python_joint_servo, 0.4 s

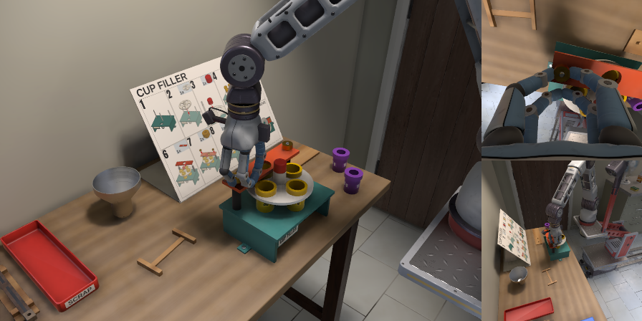R joints -38 24 107 0 50 114, 704 322 160, 0 0 -100, 24 -97 0, 17, tips 18 -16 146, 18 17 146, -18 5 142, -18 -5 142. Torso joints 374. Base. Camera 236 836 657, 57 -61 -55, -74 -68 -1
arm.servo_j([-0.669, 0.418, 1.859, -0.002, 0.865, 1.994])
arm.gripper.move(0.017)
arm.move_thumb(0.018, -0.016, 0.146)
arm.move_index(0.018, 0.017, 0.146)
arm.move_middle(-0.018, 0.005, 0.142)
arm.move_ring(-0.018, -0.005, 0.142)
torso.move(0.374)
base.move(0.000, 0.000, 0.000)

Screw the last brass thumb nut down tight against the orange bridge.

arm.servo_j([-0.682, 0.430, 1.839, -0.002, 0.874, 2.500])
arm.gripper.move(0.003)
arm.move_thumb(0.019, 0.010, 0.133)
arm.move_index(0.018, -0.019, 0.126)
arm.move_middle(-0.018, -0.019, 0.127)
arm.move_ring(-0.018, 0.018, 0.128)
